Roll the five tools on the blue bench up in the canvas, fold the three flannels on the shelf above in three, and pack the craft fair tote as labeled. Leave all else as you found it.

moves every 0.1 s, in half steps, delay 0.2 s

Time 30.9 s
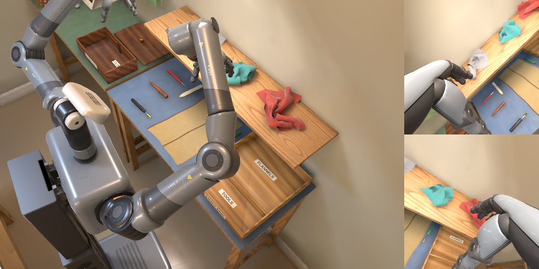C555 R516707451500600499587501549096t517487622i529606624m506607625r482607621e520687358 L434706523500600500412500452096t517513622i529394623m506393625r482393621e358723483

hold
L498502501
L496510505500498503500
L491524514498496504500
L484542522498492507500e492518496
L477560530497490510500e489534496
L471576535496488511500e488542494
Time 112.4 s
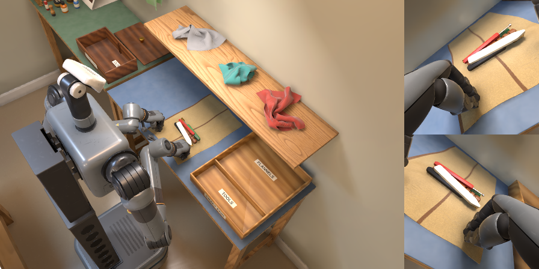C555 R490852463498600506579498562000t516542624i524550625m506547625r487547621e475820356 L464852499505600497422503438000t516458624i524451624m506452625r487453621e355818469

R492504493 L492504496498500504500
R490504490498500501500 L490504493
R487504490 L487504490
R487504490 L486504488
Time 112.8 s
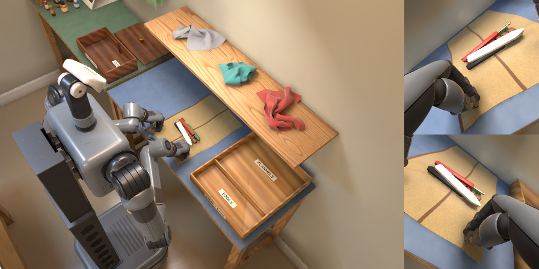C555 R489852462497600505579499562000t516542624i524550625m506548625r487547621e475820356 L463852499503600496422500438000t516458624i524451624m506452625r487453621e355818469

R487504490 L486504488
R487504490 L486504488
R486504488 L484504489
R486504488 L486504491
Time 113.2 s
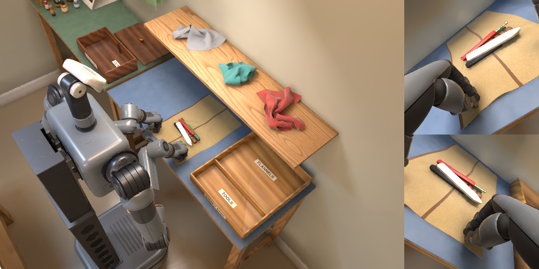C555 R487852460497600504579500562000t516542624i524550625m506548625r487547621e474820354 L461852497503600496422500438000t515458624i524451624m506451625r487453621e353817468

R487504490 L486504491
R487504490 L487504490
R488504491 L488504491
R492504493 L491504494
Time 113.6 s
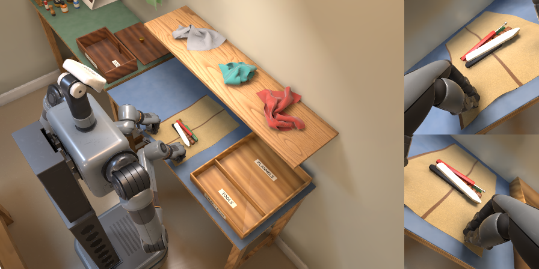C555 R485852458497600505579500562000t516542624i524550625m506548625r487547621e472819352 L458852495503600496421500438000t515458624i524451624m506451625r487453621e350815466

R494504495
L496504498
hold
hold
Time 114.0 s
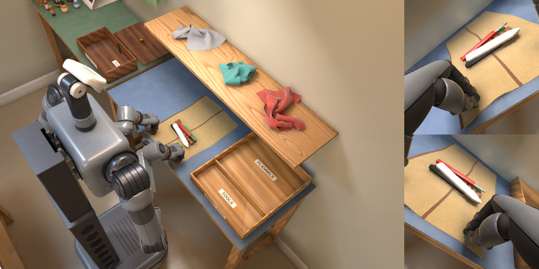C555 R484852458497600505579500562000t516542624i524550625m506548625r487547621e472819351 L457852494503600496421500438000t515458624i524451624m506451625r487453621e349815465

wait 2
R499500498t503516494i499491497m500497498r500504501 L496500498t503484493i499509496m500504497r500497500
R499496498497500500500t501496499i501511502m500513501r499515502 L497494500t502504499i501492501m500491501r499485502
R500490500t500473501i503528501m500531502r497531501 L500488500501500502500t501525501i503472502m500469502r497469501
R501486502497500500500t501471501i503532501m500536502r497531499 L503486500502500503500t501532501i503466501m500463502r497467500
R501490502t500472500m500523499 L503490500500500503500t500528500i502478499m500475498r498479498
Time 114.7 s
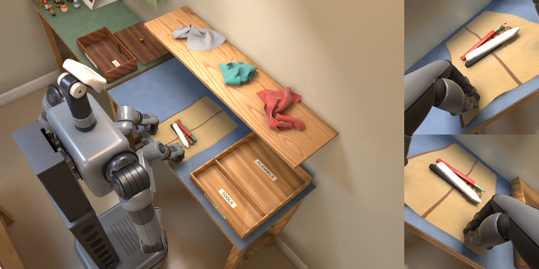C555 R484851457497600503579501562000t516542624i524551625m506550625r487552622e472819352 L457852494503600496421500438000t516458623i524449625m506450625r487448622e349815465

R501494502497500502500i501513498m500511498r499510499 L501494502498500504500t500515499i501488498m500489497r499490498
R500496500496500505500m500503498r500505499 L500496500498500504500r500496499
R500496500 L499496498498500504500
R500496500497500502500r500501500 L499496498495500504500
